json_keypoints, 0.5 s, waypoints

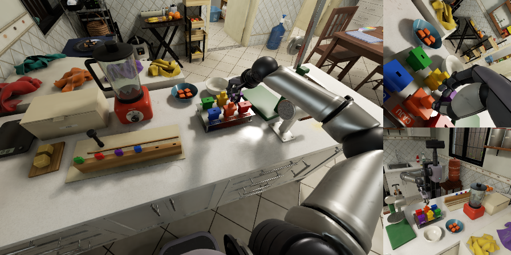R 555 -324 157, 1 -2 -100, 100 5 1, 16, tips 13 24 105, 20 53 105, 7 53 106, -8 36 47. Base. Head -16 50. Camera 125 -24 563, 61 -18 -77, -28 -96 0
{"arm": {"points": [553.9, -321.2, 276.6, 537.3, -324.7, 156.5, 573.5, -323.0, 156.9], "thumb": [12.9, 24.3, 104.7], "index": [20.0, 53.4, 105.4], "middle": [6.9, 53.0, 105.9], "ring": [-8.3, 36.3, 47.4]}, "base": [0.0, 0.0, 0.000], "head": [-0.283, 0.880]}

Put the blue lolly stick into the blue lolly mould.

{"arm": {"points": [528.5, -214.9, 302.7, 505.8, -217.9, 182.5, 554.1, -216.9, 183.0], "thumb": [12.9, 19.0, 104.7], "index": [20.0, 59.6, 105.3], "middle": [5.9, 60.0, 104.9], "ring": [-8.2, 33.6, 55.2]}, "base": [0.0, 0.1, 0.000]}
